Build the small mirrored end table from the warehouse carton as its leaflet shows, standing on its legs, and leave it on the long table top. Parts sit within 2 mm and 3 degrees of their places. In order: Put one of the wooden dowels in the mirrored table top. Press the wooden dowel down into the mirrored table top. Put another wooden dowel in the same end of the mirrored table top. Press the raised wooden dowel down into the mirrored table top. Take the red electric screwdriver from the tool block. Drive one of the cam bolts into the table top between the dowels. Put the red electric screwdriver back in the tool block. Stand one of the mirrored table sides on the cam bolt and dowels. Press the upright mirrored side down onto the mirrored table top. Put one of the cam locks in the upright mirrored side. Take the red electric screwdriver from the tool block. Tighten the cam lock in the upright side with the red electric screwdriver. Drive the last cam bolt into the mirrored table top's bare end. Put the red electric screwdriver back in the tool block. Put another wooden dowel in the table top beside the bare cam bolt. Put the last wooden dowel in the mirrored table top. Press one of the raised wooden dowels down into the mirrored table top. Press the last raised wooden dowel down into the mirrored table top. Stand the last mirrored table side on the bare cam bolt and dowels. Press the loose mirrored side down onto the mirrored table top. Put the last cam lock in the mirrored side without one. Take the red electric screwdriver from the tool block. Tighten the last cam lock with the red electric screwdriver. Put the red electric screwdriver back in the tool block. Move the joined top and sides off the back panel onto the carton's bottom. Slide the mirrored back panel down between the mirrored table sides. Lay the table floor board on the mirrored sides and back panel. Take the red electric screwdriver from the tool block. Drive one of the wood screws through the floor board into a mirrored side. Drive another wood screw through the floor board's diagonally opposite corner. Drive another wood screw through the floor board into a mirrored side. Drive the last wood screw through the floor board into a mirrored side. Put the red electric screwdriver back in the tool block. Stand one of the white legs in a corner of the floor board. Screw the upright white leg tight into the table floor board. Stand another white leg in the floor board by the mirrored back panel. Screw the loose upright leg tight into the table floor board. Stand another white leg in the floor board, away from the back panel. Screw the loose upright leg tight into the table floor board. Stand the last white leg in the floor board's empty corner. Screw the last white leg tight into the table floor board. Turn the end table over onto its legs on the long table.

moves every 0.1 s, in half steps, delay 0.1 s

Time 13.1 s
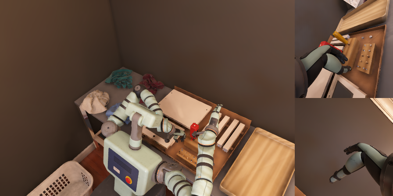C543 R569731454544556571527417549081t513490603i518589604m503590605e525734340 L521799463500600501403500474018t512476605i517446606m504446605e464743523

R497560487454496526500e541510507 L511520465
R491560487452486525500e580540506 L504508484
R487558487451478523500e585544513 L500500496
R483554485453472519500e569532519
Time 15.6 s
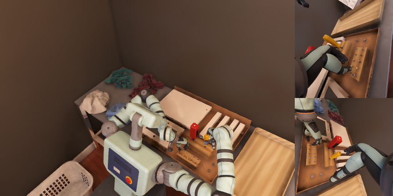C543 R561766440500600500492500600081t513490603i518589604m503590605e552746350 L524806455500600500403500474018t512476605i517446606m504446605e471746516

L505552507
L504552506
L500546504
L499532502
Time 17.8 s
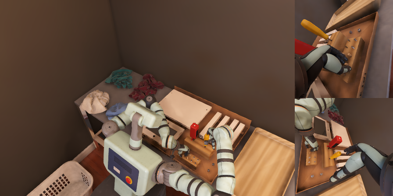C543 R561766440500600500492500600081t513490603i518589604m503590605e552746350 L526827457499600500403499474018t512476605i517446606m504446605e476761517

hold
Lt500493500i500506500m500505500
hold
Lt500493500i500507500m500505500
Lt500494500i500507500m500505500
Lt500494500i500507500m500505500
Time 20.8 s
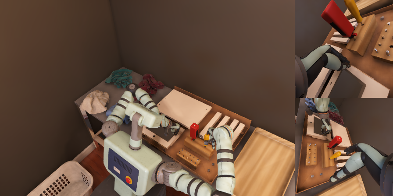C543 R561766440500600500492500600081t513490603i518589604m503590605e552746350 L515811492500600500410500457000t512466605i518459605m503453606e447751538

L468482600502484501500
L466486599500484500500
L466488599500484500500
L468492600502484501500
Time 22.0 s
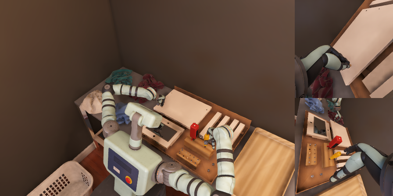C543 R561766440500600500492500600081t513490603i518589604m503590605e552745350 L494810561500600499432499427000t512467605i518460605m503453606e403759547

L482518554503492499500
L489518530502494501500
L495512511
L498506499t501493498i500501500
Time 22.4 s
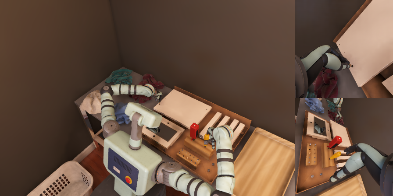C543 R561766441500600500492500600081t513490603i518589604m503590605e552745350 L491814571499600500436500423000t512467605i518460605m503453606e402761547

L499500497501500498500
Lt501494498
Li500502499
hold
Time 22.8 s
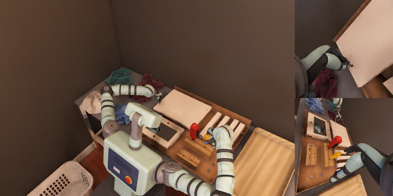C543 R561766440500600500492500600081t513490603i518589604m503590605e552745350 L491815572500600500436500423000t512466605i518460605m503453606e401761547

hold
hold
hold
L499500497
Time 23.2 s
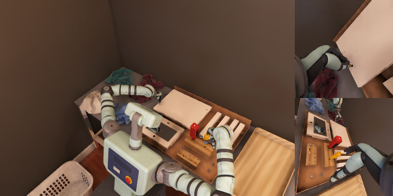C543 R561766440500600500492500600081t513490603i518589604m503590605e552745350 L491815572500600500436500423000t512466605i518459605m503453606e401761547

L499504497
L501504498
L501502498
L499502497
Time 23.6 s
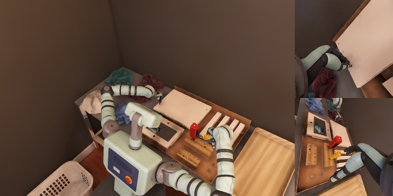C543 R561766440500600500492500600081t513490603i518589604m503590605e552745350 L491816571500600500436500423000t512466605i518459605m503453606e402762547

L496504498
L498504499
L498502499
hold
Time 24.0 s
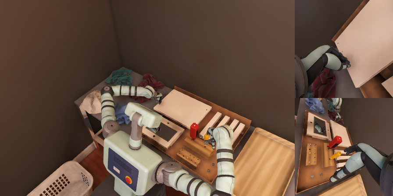C543 R561766440500600500492500600081t513490603i518589604m503590605e552745350 L491817571500600500436500423000t513466605i518461604m503454605e402762548

Lm500502499
hold
hold
hold
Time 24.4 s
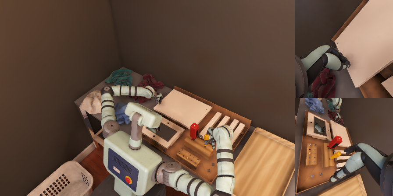C543 R561766440500600500492500600081t513490603i518589604m503590605e552746350 L491817571500600500436500423000t512466605i518461604m503454605e402762548

Lt501499499i500497501m501499500
Lt501507500i501489502m500493500
Lt501512500i500484501m500490500
Lt500512500i500484500m500491500
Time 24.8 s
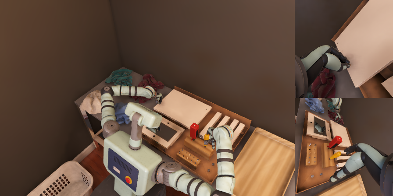C543 R561766440500600500492500600081t513490603i518589604m503590605e552746350 L491817571500600500436500423003t513468604i518456605m503450605e402762548

Lm500495500
Li499496500
Lt500501500
hold
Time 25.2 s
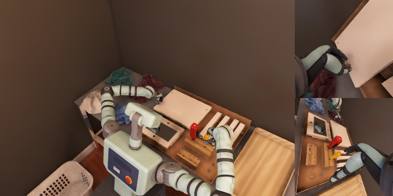C543 R561766440500600500492500600081t513490603i518589604m503590605e552745350 L491817571500600500436500423022t513478604i518443605m503443605e402762548

hold
L498496499
L498488499
L498482499
L501480503
L505480507
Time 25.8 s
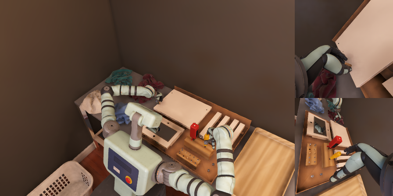C543 R561766440500600500492500600081t513490603i518589604m503590605e552745350 L491816571500600500436500423022t513478604i517443605m503443605e402762547

L509486513
L512494517
L511498514
L505500509
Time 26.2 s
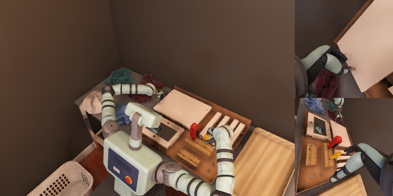C543 R561766440500600500492500600081t513490603i518589604m503590605e552745350 L493813574500600500436500423022t513478604i517443605m503443605e404762548

L501500503
hold
hold
hold
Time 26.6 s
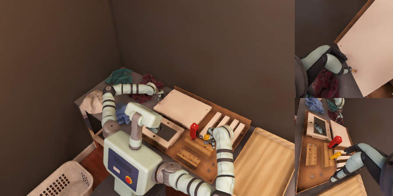C543 R561766440500600500492500600081t513490603i518589604m503590605e552745350 L494814576500600500436500423022t513478604i517443605m503443605e405762548

hold
L496498500
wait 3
Lt499500500
hold
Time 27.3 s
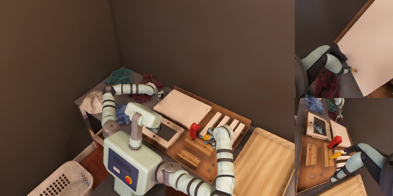C543 R561766440500600500492500600081t513490603i518589604m503590605e552745350 L494814576500600500436500423022t513478604i517443605m503443605e405762548

hold
hold
L498502499
L498508499
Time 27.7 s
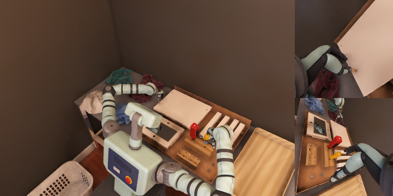C543 R561766440500600500492500600081t513490603i518589604m503590605e552745350 L494814576500600500436500423022t512478604i517443605m503443605e405762548

L498512499t501500500
L498512499
L498512499
L498512499
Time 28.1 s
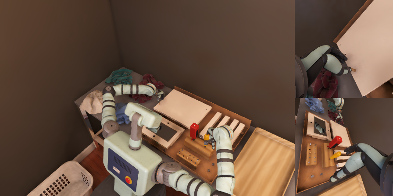C543 R561765440500600500492500600081t513490603i518589604m503590605e552745350 L494815576500600500436500423022t512478604i517443605m503443605e405763548

L499514502
L499514502t502500501
L497514501
L497516501
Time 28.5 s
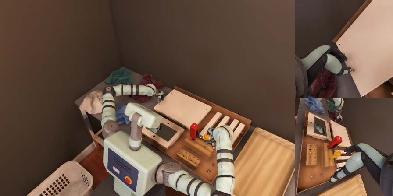C543 R561766440500600500492500600081t513490603i518589604m503590605e552746350 L494816575500600500436500423023t512479604i517443605m503443605e405763548

L499516502
L499516502
hold
hold
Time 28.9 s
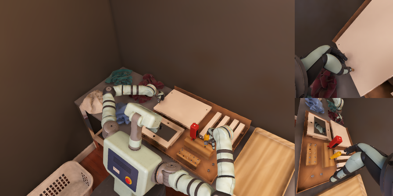C543 R561766440500600500492500600081t513490603i518589604m503590605e553746350 L494817575500600500436500423023t512479605i517443605m503443605e405764548

Lt502499500
hold
hold
L497496501500500500500t501500500i500502500m500502500
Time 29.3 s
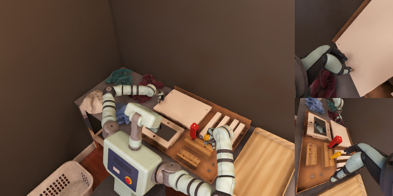C543 R561766440500600500492500600081t513490603i518589604m503590605e553746350 L494817575500600500436500423023t513479604i517443605m503443605e405764548

L497490501t500496500i500503500m500501500
L499478488501502498500t500495499i500504499m500502500
L501468467501504498500t500494499
L503472439503508499500t500495499i500503499m500502499
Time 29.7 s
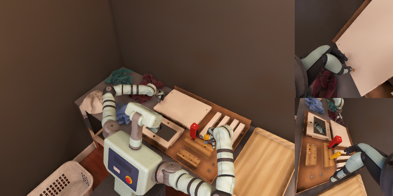C543 R561766441500600499492501600081t513490603i518589604m503590605e552746350 L494815575500600499436499424019t513476604i517446605m503445605e405763548

L505486418502510501500t499502501i500498501m501500500
L509496406500512500500
L510502398498514499500m500499501
L512504394497514501500t500501500
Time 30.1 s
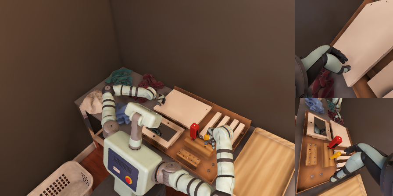C543 R561765440500600500492500600081t513490603i518589604m503590605e552745350 L496812558500600501430501428017t513475604i517446605m504446605e405760548

L514504395497514501500
L517504394499514502500
L518502397500514500500
L519504398498516499500e563488495
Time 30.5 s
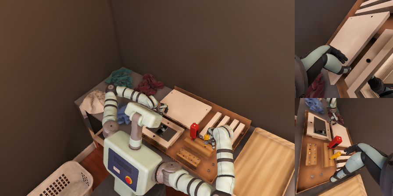C543 R561765440500600500492501600081t513490603i518589604m503590605e552746350 L499813536500600501423500436018t513476604i517445606m503445606e412759548

L522504397497516501500e572490494
L526502399499516502500
L530504399500516500500
L534504401498516499500
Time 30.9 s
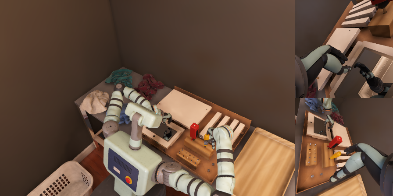C543 R561766440500600499492501600081t513490603i518589604m503590605e552746350 L505815513499600501416500445018t513476604i517445606m503445606e428757547

L536502404498516499500
L540502406498516499500
L543504405498518499500
L547504410498518499500
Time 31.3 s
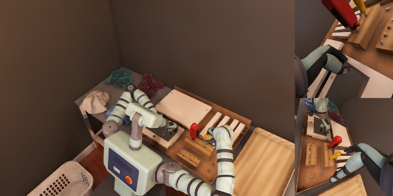C543 R561766440500600499492501600081t513490603i518589604m503590605e552746350 L513816492499600501410500456018t513476604i517445606m503445606e448756540

L550504413499518497500
L548506417499518497500
L546510425498516499500
L536516444498512499500
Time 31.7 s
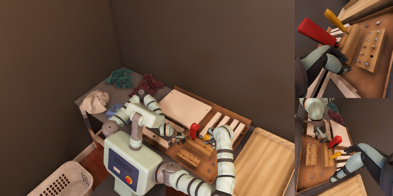C543 R561766440500600499492501600081t513490603i518589604m503590605e552746350 L525818472499600501405500469018t513476604i517445606m503445606e466758528

L522522464499508497500
L508522484
L501516498
L499506502
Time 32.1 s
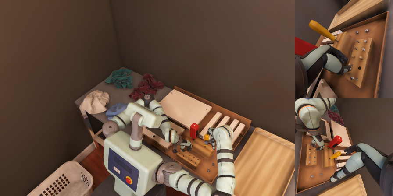C543 R561766440500600500492500600081t513490603i518589604m503590605e552746350 L531823463499600501403500475018t513476604i517445606m503445606e473762521

L497500501
hold
hold
L498500499
L501504498
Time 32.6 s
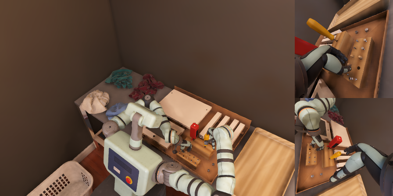C543 R561766440500600500492500600081t513490603i518589604m503590605e552746350 L531824463500600500403500475018t513476604i517445606m503445606e473763522

L501508498
L499510497
L496508498
L496506498
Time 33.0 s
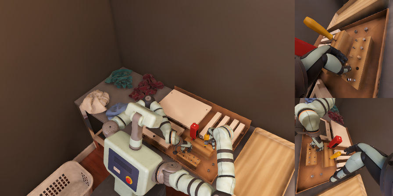C543 R561766440500600500492500600081t513490603i518589604m503590605e552746350 L531826463500600500403500475018t513476604i517445606m503445606e474765521

hold
L497498501
hold
hold
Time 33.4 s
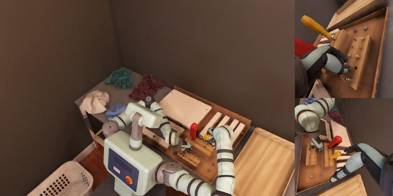C543 R561766440500600500492500600081t513490603i518589604m503590605e552746350 L531827463500600500403500475018t513476604i517445606m503445606e474766521

hold
Lt500495500i500506500m500506500
hold
Lt500495500i500507500m500506500
Lt500495500i500507500m500506500
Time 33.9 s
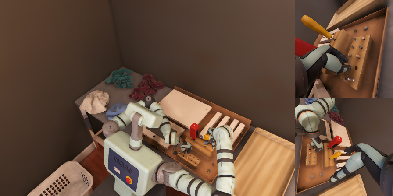C543 R561766440500600500492500600081t513490603i518589604m503590605e552746350 L531827463500600500403500475010t513472605i517450606m503450606e474766521

Lt500496500i500507500m500506500
Lt500495500i500506499m500506499
Lt500499500i500503499m500502499
Lt500495498i500504498m500502498
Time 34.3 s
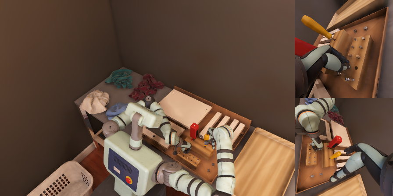C543 R561766440500600500492500600081t513490603i518589604m503590605e552746350 L531827463500600500403500475001t513469605i517456606m503455606e474766521

Lt500494498
Li500503499
Lm500503499
hold
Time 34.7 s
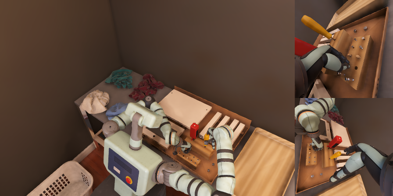C543 R561766440500600500492500600081t513490603i518589604m503590605e552746350 L531827463500600500403500475000t513468604i518458605m503454605e474766521

L498496499
L498492499
L498484499
L497478501
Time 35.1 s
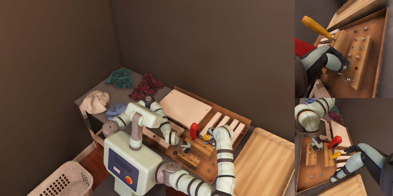C543 R561766440500600500492500600081t513490603i518589604m503590605e552746350 L531826463500600500403500475000t513467604i518459605m503455606e474766521

L493472505500498500500
L485466513500496500500
L475460532500494500500
L464456554500490500500
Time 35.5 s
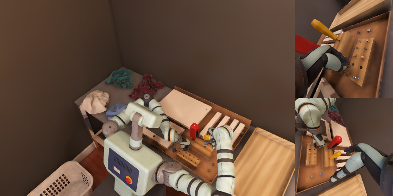C543 R561766440500600500492500600081t513490603i518589604m503590605e552746350 L529820465500600500404500473000t513467604i518459605m503455606e472761522

L459458573500486500500
L460462585499484502500t500495498i500501500m501505498
L465466594499484502500
L469472598502484501500
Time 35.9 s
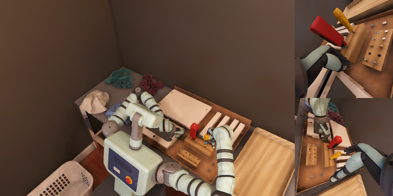C543 R561766440500600500492500600081t513490603i518589604m503590605e552746350 L521812482500600499407500463000t513467604i518458605m503455606e459755532

L474478601502486501500m501504498
L478482603501486503500
L480484604501484503500
L482486603500484500500
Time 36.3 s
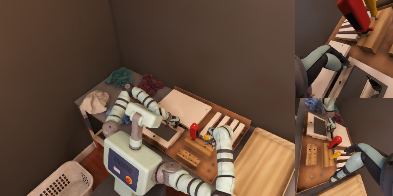C543 R561766440500600500492500600081t513490603i518589604m503590605e552746350 L516807507499600499413499451000t513467604i518459605m504455606e438754543

L484488604501486498500
L488490606503488499500
L488492606502486501500
L490494605500486500500
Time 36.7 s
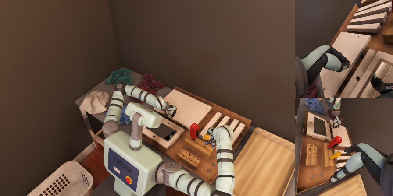C543 R561766440500600500492500600081t513490603i518589604m503590605e552746350 L513806528500600499417499444000t513467604i518459605m504455606e427756547

L493496604500488500500
L493496604502488501500
L495498605503486499500
L498502604501486498500
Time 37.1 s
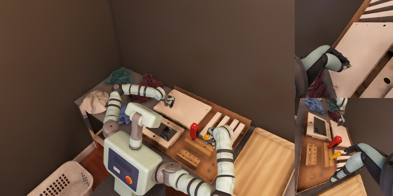C543 R561766440500600500492500600081t513490603i518589604m503590605e552746350 L512806554499600499424499435000t513467604i518459605m504455606e420760548

L500504603501488498500
L504506605503490499500
L507508604503490499500
L510510601503488499500
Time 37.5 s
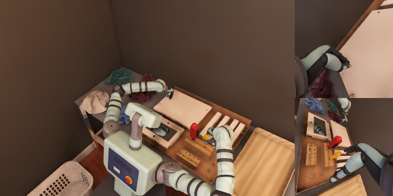C543 R561766440500600500492500600081t513490603i518589604m503590605e552746350 L513807575499600499429499430000t513467604i518459605m504455606e421763549

L512514597503490499500
L514518594503490499500
L513520578503492499500
L511522555503494499500
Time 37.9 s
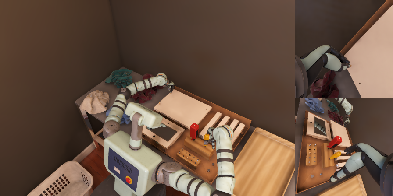C543 R561766440500600500492500600081t513490603i518589604m503590605e552746350 L515811596499600498434498425000t513467604i518459605m504455606e431769548

L505520529
L503514508
L500508500t498495499
hold
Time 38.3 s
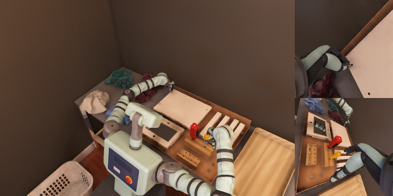C543 R561766440500600500492500600081t513490603i518589604m503590605e552746350 L516816603499600499436499423000t513467604i518459605m504455606e438773547

hold
hold
hold
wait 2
L497496496
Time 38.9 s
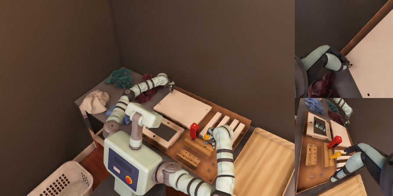C543 R561766440500600500492500600081t513490603i518589604m503590605e552746350 L517816602499600500436499423000t513467605i518459605m504454606e438773547

L498496495
hold
hold
hold
L500498500
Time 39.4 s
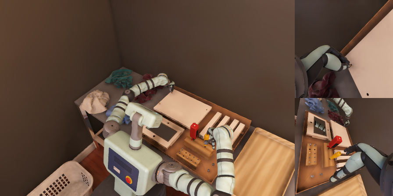C543 R561766440500600500492500600081t513490603i518589604m503590605e552746350 L517816602499600500436499423000t513467605i518459605m504454606e437773547

L502498501
hold
L499498497
L496500498
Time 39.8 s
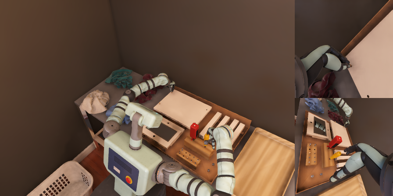C543 R561766440500600500492500600081t513490603i518589604m503590605e552746350 L517816602499600499436499423000t513467605i518459605m504454606e439773546

L496502498
L496502498
L496502498
hold
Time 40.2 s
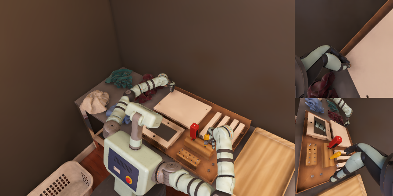C543 R561766440500600500492500600081t513490603i518589604m503590605e552746350 L518817602500600499436499423000t513467605i518459605m504455606e439774546

hold
hold
Lt500495498i499503499m500503499
hold
